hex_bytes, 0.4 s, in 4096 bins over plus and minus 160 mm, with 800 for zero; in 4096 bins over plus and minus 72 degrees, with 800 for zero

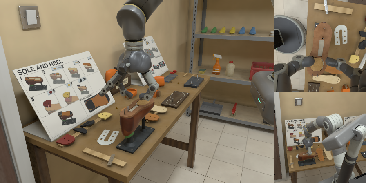R -11 301 718, 1 100 3, -91 -1 42, 26, tips 0 -26 157, 30 123 158, 0 23 160, -30 123 158. Base. Camera 471, -1 36 93, 100 2 0

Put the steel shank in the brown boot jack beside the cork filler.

C4782C7FF7F87F374FE6280083D8148008187E88007DC8198008407D9800800800
